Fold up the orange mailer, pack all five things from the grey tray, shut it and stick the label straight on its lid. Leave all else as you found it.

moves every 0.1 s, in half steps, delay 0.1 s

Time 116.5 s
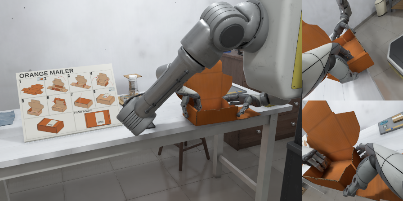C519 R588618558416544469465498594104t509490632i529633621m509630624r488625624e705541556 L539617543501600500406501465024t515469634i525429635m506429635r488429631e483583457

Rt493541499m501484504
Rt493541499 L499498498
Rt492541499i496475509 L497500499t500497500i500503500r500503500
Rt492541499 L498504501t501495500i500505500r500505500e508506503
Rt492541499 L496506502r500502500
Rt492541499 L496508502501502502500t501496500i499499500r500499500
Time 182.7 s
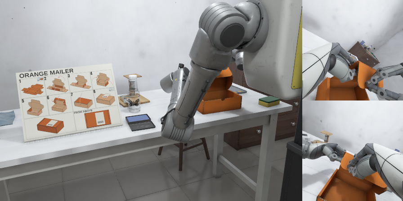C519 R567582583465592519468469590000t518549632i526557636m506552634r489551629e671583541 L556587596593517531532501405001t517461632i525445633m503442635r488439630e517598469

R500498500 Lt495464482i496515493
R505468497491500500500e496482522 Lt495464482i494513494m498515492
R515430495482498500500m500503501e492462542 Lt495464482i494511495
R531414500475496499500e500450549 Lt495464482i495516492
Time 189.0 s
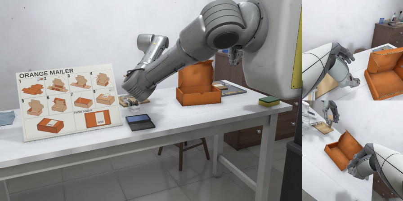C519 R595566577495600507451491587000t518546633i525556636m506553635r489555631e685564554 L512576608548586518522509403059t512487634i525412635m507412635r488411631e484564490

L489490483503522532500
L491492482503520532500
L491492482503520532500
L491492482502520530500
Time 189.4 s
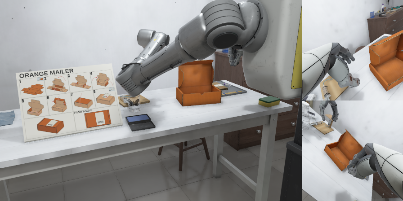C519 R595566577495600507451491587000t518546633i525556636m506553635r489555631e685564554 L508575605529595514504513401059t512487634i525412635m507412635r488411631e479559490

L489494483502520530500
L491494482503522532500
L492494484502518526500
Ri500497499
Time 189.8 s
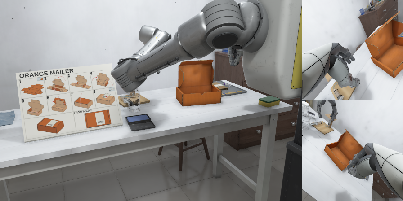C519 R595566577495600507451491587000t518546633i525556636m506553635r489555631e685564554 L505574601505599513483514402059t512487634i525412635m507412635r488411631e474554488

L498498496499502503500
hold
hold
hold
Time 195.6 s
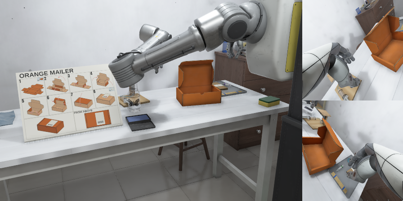C519 R607566628496600505426493567026t515529634i526572636m506570635r489572631e707559602 L504574600502599513481514403059t512487634i525412635m507412635r488411631e474551487

R487496522499464498500
R487498522500462500500
R483498524500462500500
R481498525499462498500
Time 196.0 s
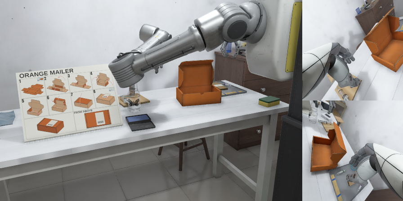C519 R604566633497600503410495544032t515527634i525575635m507575635r489575632e707553605 L504574600502599513481514403059t512487634i525412635m507412635r488411631e474551487

R480498528499464498500
R480498530500464500500
R480498530500464500500
R480496530499464498500
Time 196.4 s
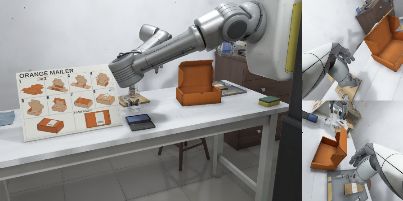C519 R599566640498600502402497518032t515527634i525575635m507575635r489575632e703548609 L504574600502599513481513403059t512487634i525412635m507412635r488411631e474551487

R479498529499464498500
R479502529499464498500
R479522529500466500500
R480546528500468500500
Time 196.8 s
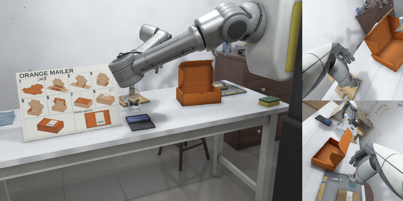C519 R595567646499600501400499494032t515527634i525575635m507575635r489575632e696544613 L504574600502599513481513403059t512487634i525412635m507412635r488411631e474551487

R485574523500474500500
R488594517500480500500
R491602513502484499500
R492602515502484499500
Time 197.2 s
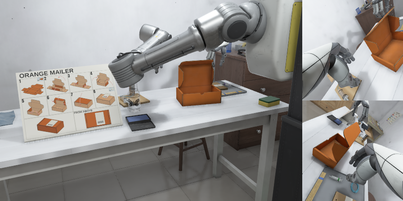C519 R591584650499600500403499476032t515527634i525575635m507575635r489575632e688548613 L504574600502599513481513403059t512487634i525412635m507412635r488411631e474551487

R490602516502484499500
R491596513502486499500
R496558506502492499500
R500518500
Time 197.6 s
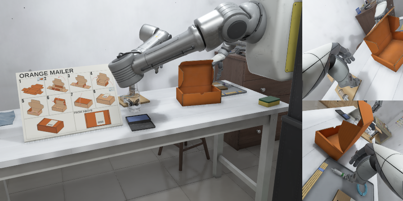C519 R589606654500600499406500465032t515527634i525575635m507575635r489575632e679555611 L504574601502599513481513403059t512487634i525412635m507412635r488411631e474551487

hold
hold
hold
hold
R503498501
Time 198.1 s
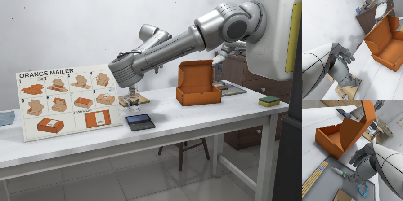C519 R589606654500600500406500465032t515527634i525575635m507575635r489575632e679556611 L504574600503599513481514403059t512487634i525412635m507412635r488411631e474551487

hold
hold
hold
R508522485500498500500
R512548474500496500500
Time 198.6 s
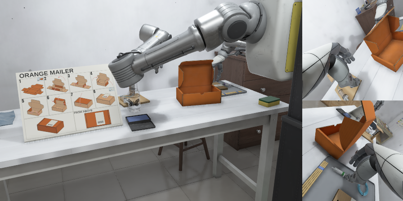C519 R589607654500600500406500465032t515527634i525575635m507575635r489575632e679556610 L504574600503599513481514403059t512487634i525412635m507412635r488411631e474551487

R512560474500494500500
R510558479
R506546486
R504532494
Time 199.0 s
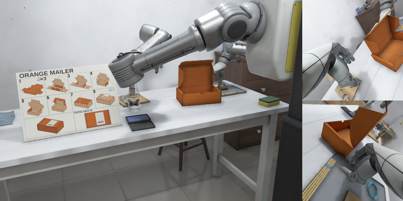C519 R591619649500600500407500462032t515527634i525575635m507575635r489575632e680562606 L504574600503599513481514403059t512487634i525412635m507412635r488411631e474551487

R502514499
R502504499
hold
hold
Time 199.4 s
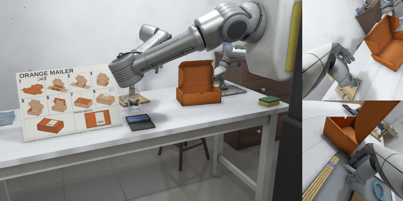C519 R591622649500600500407500462032t515527634i525575635m507575635r489575632e679563606 L504574600503599513481514403059t512487634i525412635m507412635r488411631e474551487

Rt501504500i500497500m500497500r500496500
Rt501506500i500496500m500495500r500494500
Ri500495500m500495500r500494500
Rt501505500i500495500m500495500r500494500
Rt501505500i500495500m500495500r500494500
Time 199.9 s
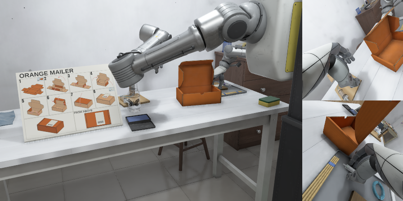C519 R591622649501600500407501462024t515530635i525571635m507570635r489569632e679563606 L504574600503599513481514403059t512487634i525412635m507412635r488411631e474551487

Rt501505500i500495500m500495500r500494500
Rt501506500i500495500m500495500r500494500
Rt501507500i500495500m500495500r500494500
Rt501507499i500495500m500495500r500494500
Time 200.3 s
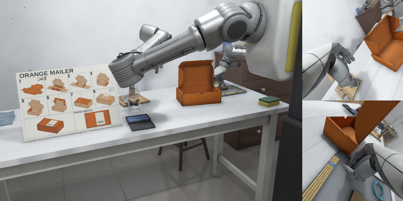C519 R591622649501600500407501462014t516534635i525564635m507564635r489562632e679563606 L504574600503599513481514403059t512487634i525412635m507412635r488411631e474551487

Rt501503499i500499500m500495500r500497499
Rm500495500r500500499
Rt501505499i500498499m500500499r500498499
Rt501512497i499494498m500499499r500499500
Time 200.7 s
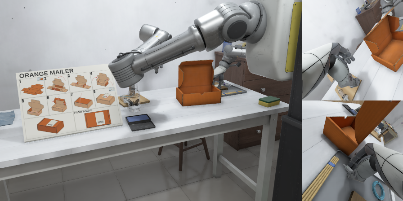C519 R591622649501600500408501462011t516534635i525563636m507559636r489559631e679563606 L504574600503599513481514403059t512487634i525412635m507412635r488411631e474551487

Rt502519495i499491497m500497498r500498499
Rt503522493i498489497m499495498r500497499
Rt502521493r500496498
Rt502520493
Rt502520493i499490496m500496498
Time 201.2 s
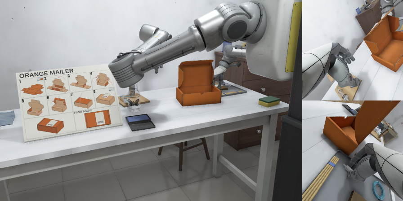C519 R591622649500600500408501462008t516536635i524562636m506559635r489559631e679563606 L504574600503599513481514403059t512487634i525412635m507412635r488411631e474551487

Rt502520493r500497499
Rt502520493
Rt502520493
Rt502520493
Rt502520493r500496498
Rt502520493
Rt502520493
R503494496t502520493r500497499
R503480496t501520493
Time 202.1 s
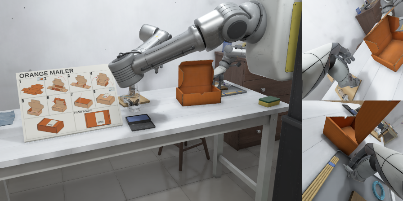C519 R591622649500600500407500462009t516535635i525562636m506559635r489559631e679563606 L504574600503599513481514403059t512487634i525412635m507412635r488411631e474551487

R503452496499502503500t501520493
R504418491499508503500t501520494
R510416479502518504500t501520494r500496498
R515442468502530504500t501520493
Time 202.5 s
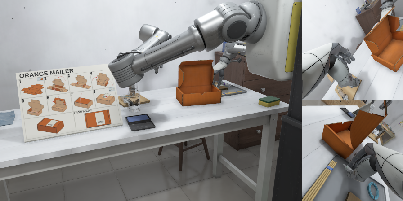C519 R591613648499600500407499464008t516536635i525562636m506559635r489559632e683561607 L504574601503599513481513403059t512487634i525412635m507412635r488411631e474551487

R516468461501536506500t501520493
R516478461502538508500t501520493r500497499
R515480459502538508500t501520493
R517480458501538506500t501520493
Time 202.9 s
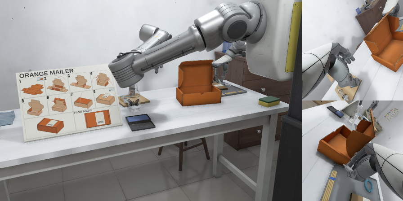C519 R593603641496600503401496488008t516536635i525562636m506559635r489559631e696564603 L504574600503599513481514403059t512487634i525412635m507412635r488411631e474551487

R516480456501538506500t501520493
R514482457504538507500t501520493r500496498
R512484458504538507500t501520493
R508488458503538505500t501520493
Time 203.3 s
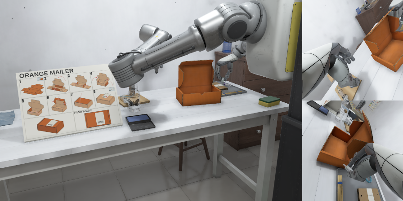C519 R596599632492600506402491517008t516536635i525562636m506559635r488559631e704571594 L504574600503599513481514403059t512487634i525412635m507412635r488411631e474551487

R501490457503536505500t501520493
R495494455503536505500t501520493
R493496454503538505500t501520493
R493496454503538505500t500520493
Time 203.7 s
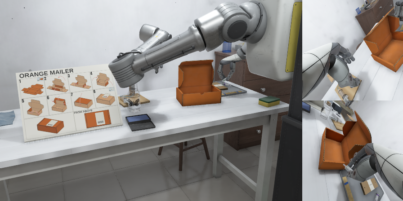C519 R596596622489599511412486546008t516536635i525562636m506559635r488559631e701585581 L504574600503599513481513403059t512487634i525412635m507412635r488411631e474551487

R492494453503538505500t500520493
R492496453503538505500t500520493
R492496453503538505500t500520493
R493496454503538505500t500520493
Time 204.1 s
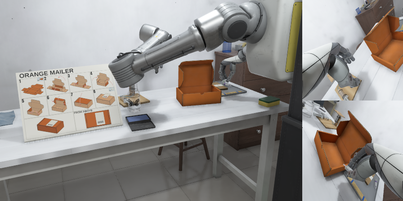C519 R595595613488598516430481568008t516536635i525562636m506559635r488559631e692595569 L504574600503599513481513403059t512487634i525412635m507412635r488411631e474551488

R491496455503538505500t500520493
R488496454502538504500t500520493
R472498463504538503500t500520493
R447500475504538503500t500520493e401512476
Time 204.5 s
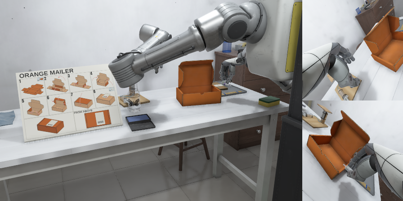C519 R592594604489597520452477585008t516536635i525562636m506559635r488559631e678602558 L504574600503599513481513403059t512487634i525412635m507412635r488411631e474551488

R421500490503536501500t500520493e383500490
R401500503504534500500t500520493e371488498
R403508525507530501500t500520493e391480506
R421522549507522501500t500520493e428478516
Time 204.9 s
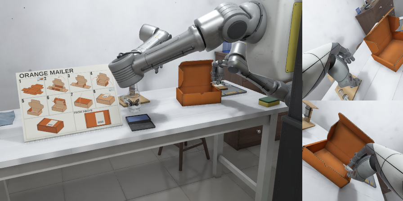C519 R577594603493597525474474593008t516536635i525562636m506559635r488559631e659602557 L504574600502599513481513403059t512487634i525412635m507412635r488411631e474551488

R454542564501512502500t500520493
R485566564490504498500t500520493
R503586555481500498500t500520493
R506598544479500499500t499520493e521496523
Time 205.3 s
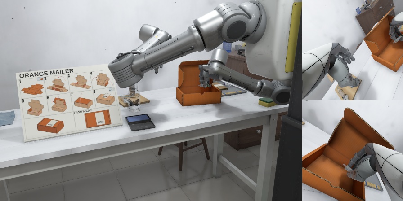C519 R566603615497597525485475596008t516536635i525562636m506559635r488559631e649598560 L504574600502599513481513403059t512487634i525412635m507412635r488411631e474551488

R505586529484500499500t499519493e526492534
R505556513t499519493e520494521
R504528503498498501500t499520493
Rt499520494
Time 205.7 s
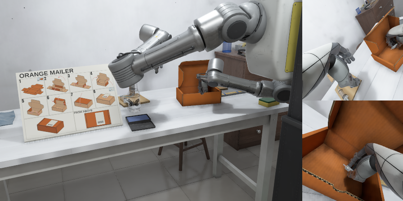C519 R566620621498599514485486598009t516536635i525562636m506559635r488559631e653597564 L504574601503599513481513403059t512487634i525412635m507412635r488411631e474551488

Rt499520494
Rt499519494
Rt499519493
Rt499510497i499495498m500498499r500498499
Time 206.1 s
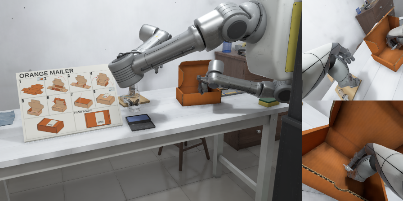C519 R566622621498599514484486598008t516536635i525562636m506559635r488559631e653597564 L504574600503599513481514403059t512487634i525412635m507412635r488411631e474551488

Rt500501500i500501500m500500501r500500501
Rt500499500m500501500r500501500
hold
Rt500499500i500500499m500501499r500501499
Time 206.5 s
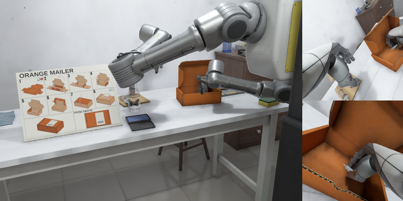C519 R566622621498599514484486598011t516535635i525564636m506560635r488561631e654597564 L504574600503599513481514403059t512487634i525412635m507412635r488411631e474551488

Rt500498500i500501500
Rt499494500i500505500m500505500r500505500
Rt499491500i500509500m500511500r500510500
R504500498t499491500i500507500m500509501
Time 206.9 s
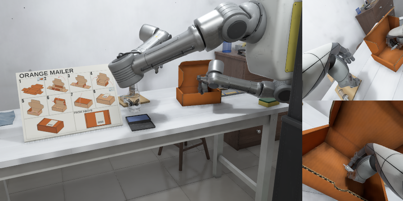C519 R566622621498599514484486598019t516532634i525569636m506566635r488566631e654597564 L504574600503599513481514403059t512487634i525412635m507412635r488411631e474551488

Rt499492500i500503500m500505500
Ri500499500m500502500
Rm500502500
Rt500498501
Rt500501500i500498499m500501500
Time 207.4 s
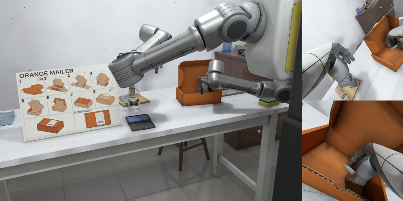C519 R566622621498599514484486598026t515529633i525571636m506570635r488571631e654597564 L504574600503599513481514403059t512487634i525412635m507412635r488411631e474551488

Rt500507499i499495499m500498500
Rt501514497i499492498m500496499
Rt501515496i499493498
Rt499495502i500505501m500503501
